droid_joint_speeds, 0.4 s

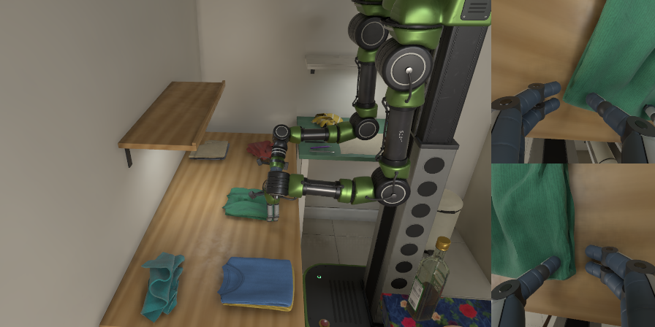R joints -6 -13 102 52 -80 87, 405 -75 23, 14 20 -97, 2 -98 -20, 30, tips 0 -24 146, 12 23 146, -12 22 147. L joints -2 -12 105 49 -81 102, 408 100 39, 3 -18 -98, 21 -96 19, 31, tips 0 25 146, 12 -23 146, -12 -24 147. Torso joints 699. Base. Camera 395 1179 891, 8 -86 -51, -100 -9 -1

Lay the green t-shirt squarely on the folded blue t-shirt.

[0.00, 0.00, 0.00, 0.00, 0.00, 0.00, 0.75, 0.000, 0.000, 0.000, 0.000, 0.000, 0.000, 0.000, 0.003, 0.000, -0.11, -0.17, 0.14, -0.16, 0.48, 0.44, 0.75, 0.000, 0.000, 0.000, 0.000, 0.000, 0.000, 0.000, 0.000, 0.000, 0.000, 0.000, 0.000, 0.000]
